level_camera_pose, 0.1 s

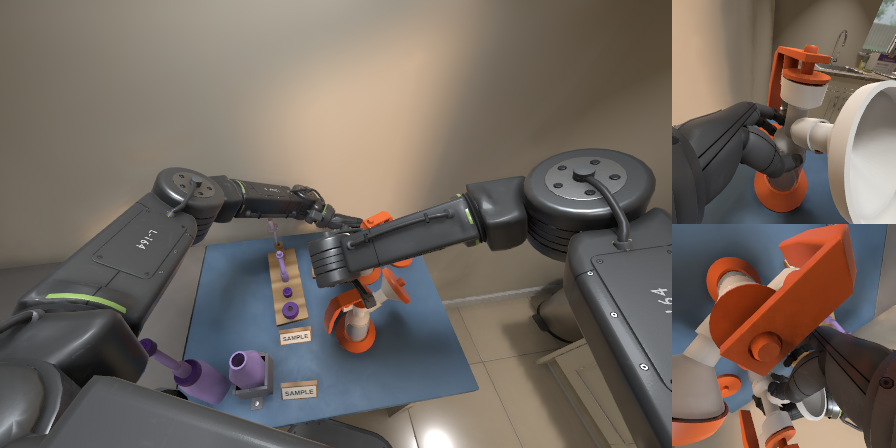R 42 508 315, 60 54 60, -68 73 2, 29, tips 11 18 104, 20 60 106, 5 61 106, -9 34 55, -18 34 49. L 70 562 400, 41 65 -64, -87 8 -48, 36, tips 17 -20 104, 25 -71 105, 2 -66 106, -8 -36 47, -18 -35 43. Base. Camera 661, 0 76 65, 100 0 0
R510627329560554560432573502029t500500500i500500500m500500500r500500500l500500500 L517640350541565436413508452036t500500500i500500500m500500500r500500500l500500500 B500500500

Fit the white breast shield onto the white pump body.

R508623326560554559432573502029i500501500r500499500 L517643349539565435412505452021t501462480i492532492m501527489r500501500
